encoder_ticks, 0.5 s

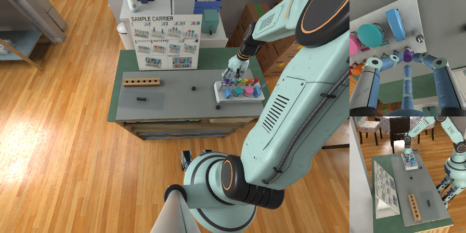R joints 15 26 100 3 46 -58, 470 -129 940, 0 -1 -100, 75 66 0, 21, tips 0 -18 147, 16 10 147, -16 9 147. Torso joints 270. Base. Camera 29 208 1493, 36 -2 -93, -4 -100 0
2218,2341,3191,2077,2569,1391,21,0,-18,147,16,10,147,-16,9,147,270,0,0,2048

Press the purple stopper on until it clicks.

2218,2341,3191,2077,2569,1391,2,0,-9,145,7,4,145,-6,4,145,270,0,0,2048
